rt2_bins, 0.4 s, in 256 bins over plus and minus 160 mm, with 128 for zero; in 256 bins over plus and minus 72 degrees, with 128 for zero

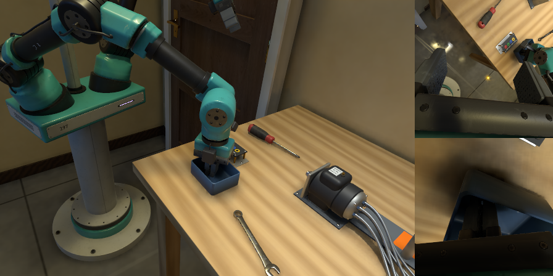R 759 -56 16, -1 1 -100, 96 29 -1, 3. L 572 260 324, 59 -4 -80, 39 -86 33, 94. Camera 1091 -557 521, -48 68 -56, 78 62 7

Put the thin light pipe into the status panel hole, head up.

0 134 117 128 128 128 128 255 128 128 128 128 128 128 0
